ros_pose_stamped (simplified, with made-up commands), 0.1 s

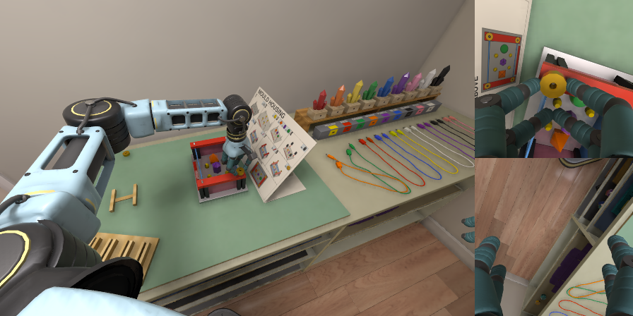R 431 -340 274, 0 0 -100, 24 97 0, 112, tips 19 -66 131, 19 66 131, -19 66 131, -19 -66 131. L 517 234 119, 0 -1 -100, -87 49 0, 23, tips 18 19 131, 19 -20 131, -19 -8 127, -19 6 127. Base. Head 27 45. Camera 127 36 603, 63 32 -71, 45 -89 0
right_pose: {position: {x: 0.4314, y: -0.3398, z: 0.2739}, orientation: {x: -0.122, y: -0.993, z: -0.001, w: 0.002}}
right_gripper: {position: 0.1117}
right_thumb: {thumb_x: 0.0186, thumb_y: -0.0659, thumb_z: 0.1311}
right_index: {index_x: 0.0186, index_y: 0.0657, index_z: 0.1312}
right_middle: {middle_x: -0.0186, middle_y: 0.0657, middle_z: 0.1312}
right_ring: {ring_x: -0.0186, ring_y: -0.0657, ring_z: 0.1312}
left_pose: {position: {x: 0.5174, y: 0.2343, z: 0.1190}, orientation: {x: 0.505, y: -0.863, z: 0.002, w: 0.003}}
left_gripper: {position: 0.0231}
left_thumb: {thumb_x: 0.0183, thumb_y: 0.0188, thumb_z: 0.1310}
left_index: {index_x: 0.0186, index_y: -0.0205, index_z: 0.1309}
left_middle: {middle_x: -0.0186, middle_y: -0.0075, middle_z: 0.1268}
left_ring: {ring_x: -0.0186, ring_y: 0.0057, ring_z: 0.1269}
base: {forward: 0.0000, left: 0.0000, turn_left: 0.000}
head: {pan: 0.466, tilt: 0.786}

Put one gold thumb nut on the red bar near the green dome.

right_pose: {position: {x: 0.4312, y: -0.3397, z: 0.2739}, orientation: {x: -0.122, y: -0.993, z: -0.001, w: 0.002}}
left_pose: {position: {x: 0.5104, y: 0.2356, z: 0.1174}, orientation: {x: 0.637, y: -0.771, z: -0.002, w: -0.001}}
left_gripper: {position: 0.0275}
left_thumb: {thumb_x: 0.0183, thumb_y: 0.0219, thumb_z: 0.1310}
left_index: {index_x: 0.0186, index_y: -0.0235, index_z: 0.1309}
left_middle: {middle_x: -0.0186, middle_y: -0.0106, middle_z: 0.1269}
left_ring: {ring_x: -0.0186, ring_y: 0.0088, ring_z: 0.1269}
base: {forward: 0.0001, left: -0.0001, turn_left: 0.000}
